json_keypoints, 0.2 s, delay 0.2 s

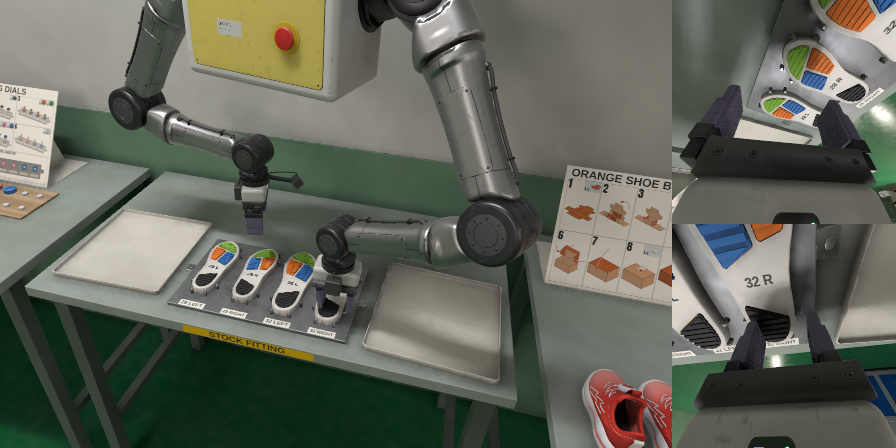R -38 -151 54, 0 0 -100, 26 -97 0, 52. L 51 121 130, 0 0 -100, -86 -51 0, 94. Base. Camera -726 -483 767, 74 37 -55, 47 -88 5
{"right": {"points": [-38.3, -151.2, 174.3, -47.4, -116.0, 54.4, -28.8, -186.0, 54.3]}, "left": {"points": [50.4, 120.9, 249.7, 1.4, 91.7, 129.8, 99.6, 149.6, 129.7]}, "base": [0.0, 0.0, 0.000]}

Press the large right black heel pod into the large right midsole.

{"right": {"points": [-36.6, -165.1, 163.1, -45.7, -129.9, 43.2, -27.1, -199.9, 43.1]}, "left": {"points": [50.7, 120.7, 249.7, 1.7, 91.5, 129.8, 99.9, 149.4, 129.7]}, "base": [0.0, -0.1, 0.000]}
